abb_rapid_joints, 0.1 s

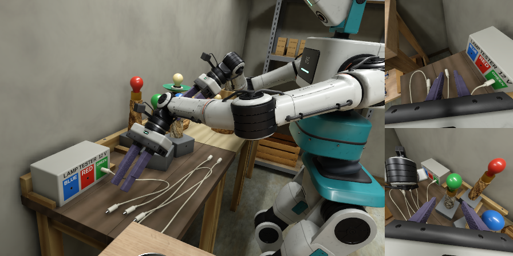R joints 57 12 -60 107 -154 88 49, 548 51 962, 66 29 -69, 39 -92 -2, 82. L joints 73 30 -89 74 -141 91 109, 623 328 826, 33 56 -76, 86 -51 0, 32. Torso joints 342. Base. Camera 368 910 1239, 12 -93 -35, -98 -17 10
T_ROB_R: MoveAbsJ [57.4,11.7,-60.1,107.4,-154.2,88.3,48.6], vmax, fine, tool0;
T_ROB_R: g_MoveTo 82.4;
T_ROB_L: MoveAbsJ [72.9,29.9,-88.8,74.1,-141.4,90.8,108.5], vmax, fine, tool0;
T_ROB_L: g_MoveTo 31.5;
Set_torso [342.0];
Set_base [0.0,0.0,0.0];

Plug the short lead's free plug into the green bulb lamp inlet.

T_ROB_R: MoveAbsJ [59.4,11.8,-65.6,103.4,-154.9,85.8,53.7], vmax, fine, tool0;
T_ROB_L: MoveAbsJ [72.0,28.2,-88.5,70.5,-141.1,91.5,110.5], vmax, fine, tool0;
Set_torso [343.1];
Set_base [0.1,0.0,0.0];
